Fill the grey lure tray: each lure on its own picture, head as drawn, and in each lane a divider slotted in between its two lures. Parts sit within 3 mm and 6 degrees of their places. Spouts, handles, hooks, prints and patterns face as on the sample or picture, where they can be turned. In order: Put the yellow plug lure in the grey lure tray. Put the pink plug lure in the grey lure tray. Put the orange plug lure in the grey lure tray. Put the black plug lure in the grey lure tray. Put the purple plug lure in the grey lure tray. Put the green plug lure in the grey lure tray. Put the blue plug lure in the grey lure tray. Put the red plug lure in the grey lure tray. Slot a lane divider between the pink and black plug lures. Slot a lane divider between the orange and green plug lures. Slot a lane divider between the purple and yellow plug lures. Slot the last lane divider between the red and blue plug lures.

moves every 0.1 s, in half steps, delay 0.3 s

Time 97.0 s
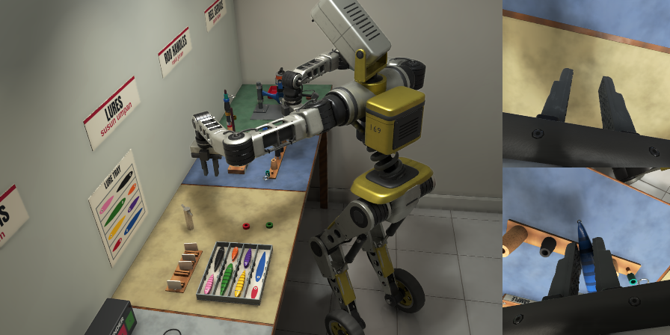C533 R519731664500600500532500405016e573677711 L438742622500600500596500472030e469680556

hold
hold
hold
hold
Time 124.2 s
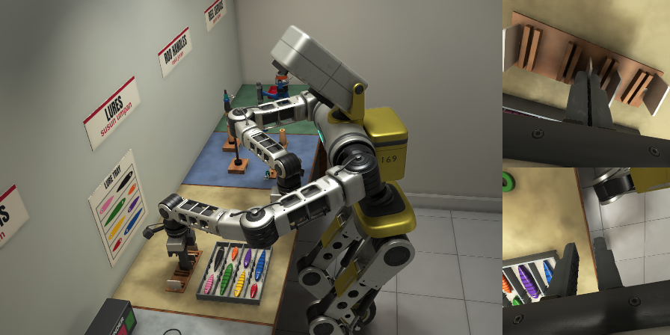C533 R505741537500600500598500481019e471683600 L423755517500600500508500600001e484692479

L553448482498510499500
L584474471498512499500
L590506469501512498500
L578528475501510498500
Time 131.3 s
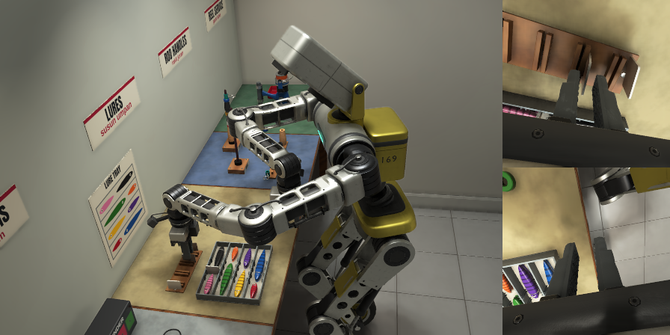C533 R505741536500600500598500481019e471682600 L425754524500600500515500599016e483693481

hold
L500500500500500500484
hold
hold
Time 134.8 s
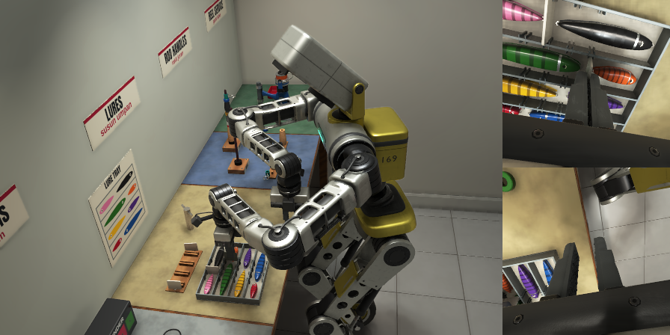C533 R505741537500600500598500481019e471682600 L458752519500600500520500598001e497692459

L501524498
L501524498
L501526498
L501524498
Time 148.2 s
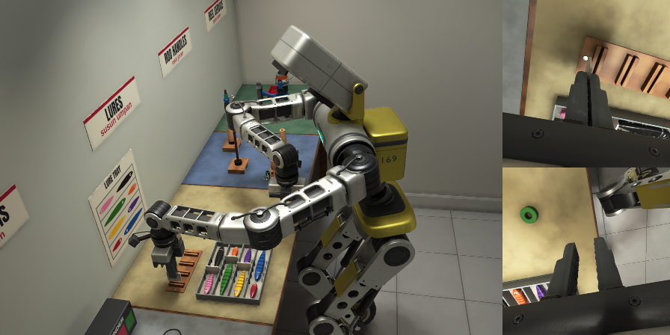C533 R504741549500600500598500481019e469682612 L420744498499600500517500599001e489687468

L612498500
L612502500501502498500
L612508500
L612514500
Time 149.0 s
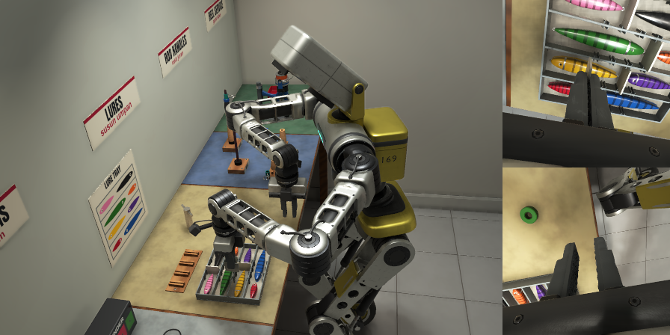C533 R504741549500600500598500481019e469682612 L466742497499600500519501598001e517686443

L506514500
hold
hold
hold
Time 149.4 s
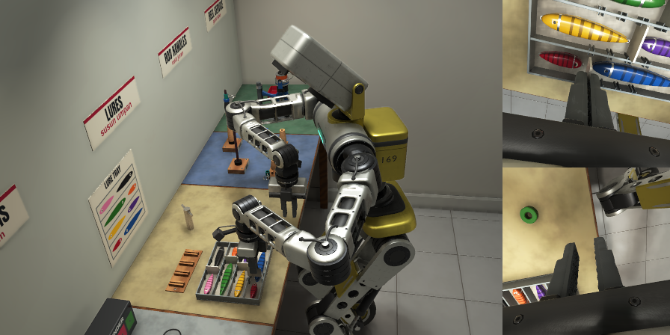C533 R504741549500600500598500481019e469682612 L476748497500600500520500598001e521688441

L499502502
L499506502
L499510502
L500510500
L500512500
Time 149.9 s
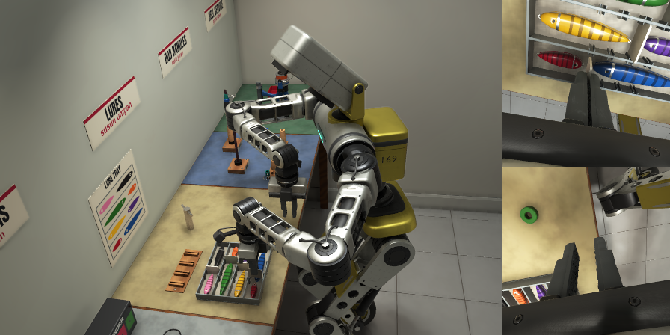C533 R504741549500600500598500481019e469682612 L476748497500600500520500598001e521688441

L500512500
L500512500
L500514500
L500518500
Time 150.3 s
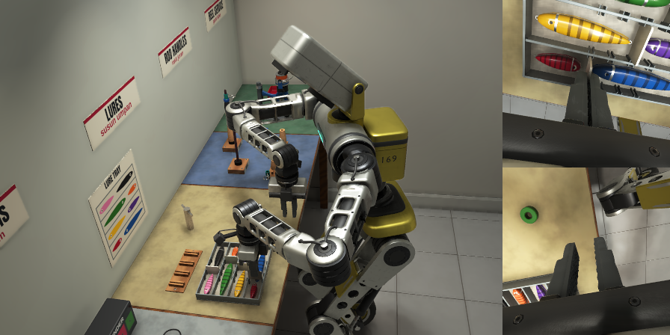C533 R504741549500600500598500481019e469682612 L476751497500600500520500598001e521689441

L500520500
L500522500
L500524500
L500526500
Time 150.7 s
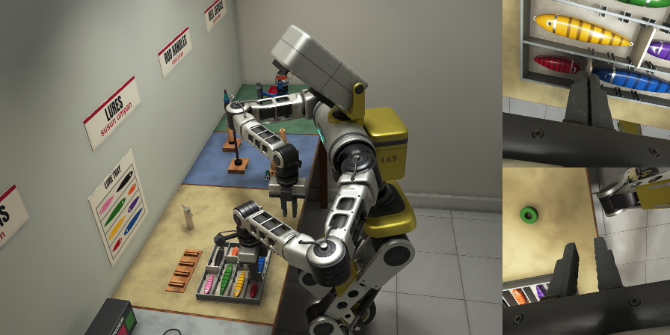C533 R505741549500600500598500481019e469682612 L476752497500600500520500598001e521689442

L500526500
L500526500
L500524500
hold
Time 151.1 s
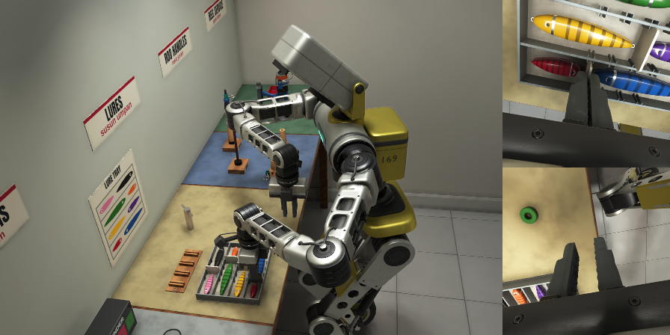C533 R505741549500600500598500481019e469682612 L476754497500600500520501598001e521690442

hold
L500512500
L500504500503500499512e500494500
hold
L500502500
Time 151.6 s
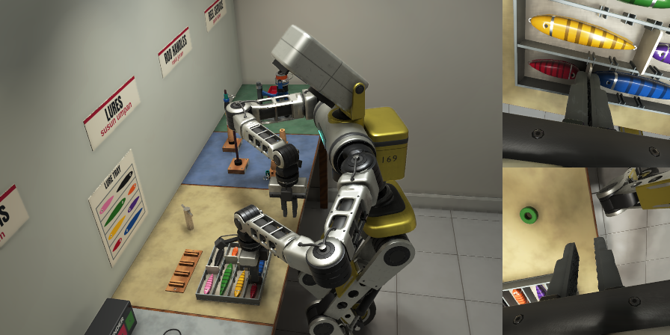C533 R505741549500600500598500481019e469682612 L476755497500600500520500598001e521690442

hold
L500496500
L500484500
L500470500
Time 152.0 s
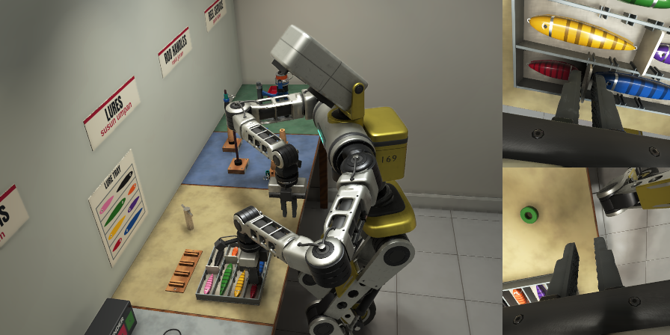C533 R504741549500600500598500481019e469682612 L476756497500600501520499598013e521690442

L500464500
L500466500
L501460496
L501452490501500498540
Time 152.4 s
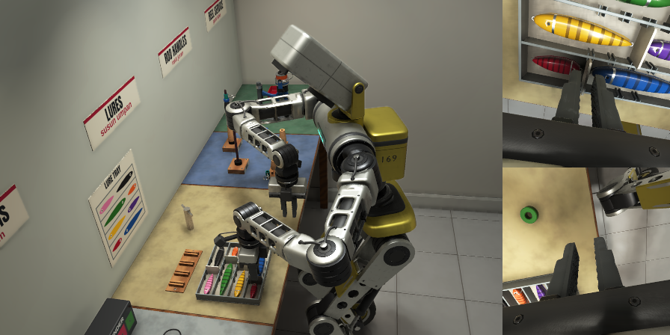C533 R504741549500600500598500481019e469682612 L476750497500600501520499598013e521688441

L507444473501500498540
L513440456500500500535
L518454441
L520472433
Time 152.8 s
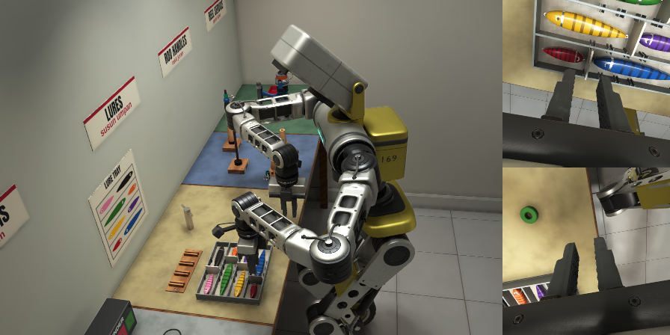C533 R504741549500600500598500481019e469682612 L477739493501600501520499598060e524685440

L517488442
L510496463
L504500482
hold
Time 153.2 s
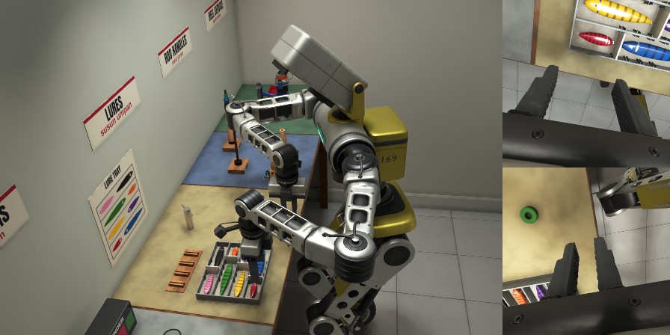C533 R504741549500600500598500481019e469682612 L481733481500600501520499598060e536682436

L500500500
hold
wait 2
R500484500500500500540
R499464504499500502540
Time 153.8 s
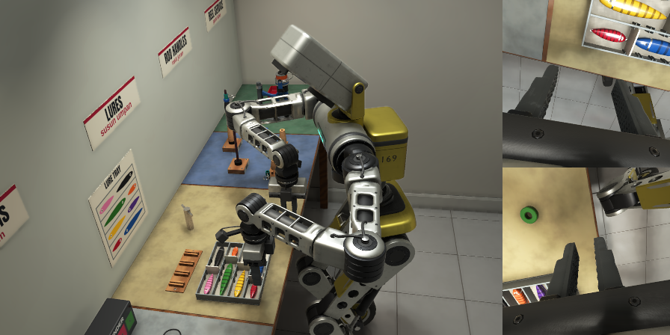C533 R504741549500600500598500481019e469682612 L481733479500600501520499598060e538681436

R496436513499500502532
R492416529
R489416553
R485430577
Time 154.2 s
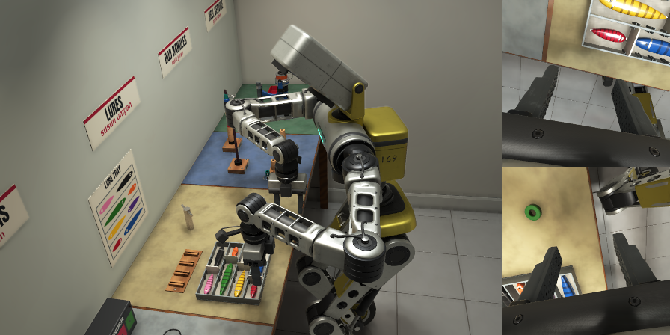C533 R504734550499600500598500481059e469678613 L481733479500600501520499598060e538681436

R480456597
R476480608
R476500610
R476516608
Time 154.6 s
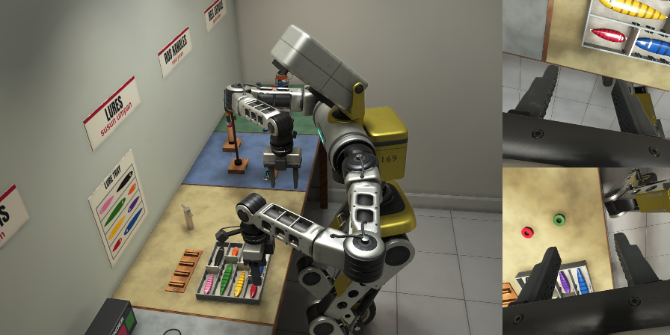C533 R501719565499600499598501481060e469671630 L481733479500600501520499598060e538681436

R479538594
R483554575
R491552546
R496540518
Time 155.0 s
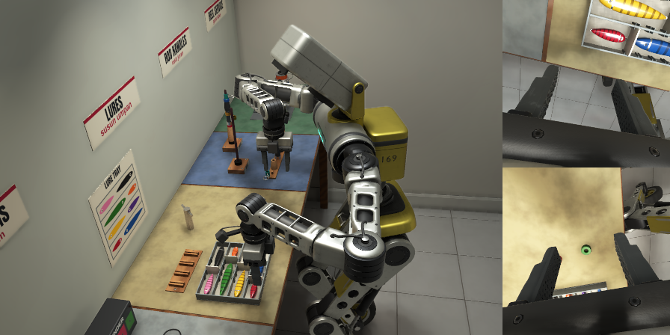C533 R495723589499600499598500481060e478676657 L481733480500600501520499598060e538681436

R499522504
hold
hold
hold
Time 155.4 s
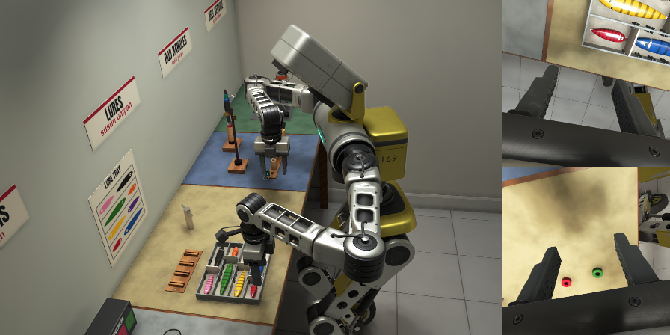C533 R495731593500600500598500481060e483682665 L481733479500600501520499598060e538681436

hold
hold
hold
hold
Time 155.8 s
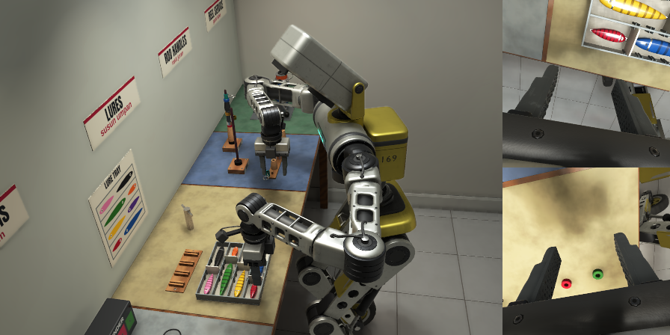C533 R495731593499600500598501481060e483682665 L481733479500600501520499598060e538681436

hold
hold
hold
hold
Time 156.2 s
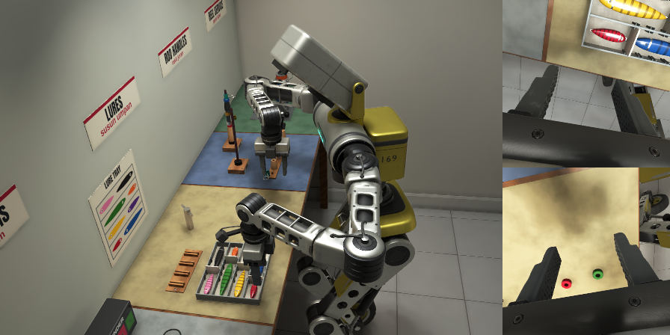C533 R495730593499600500598501481060e483682664 L481733479500600501520499598060e538681436

done
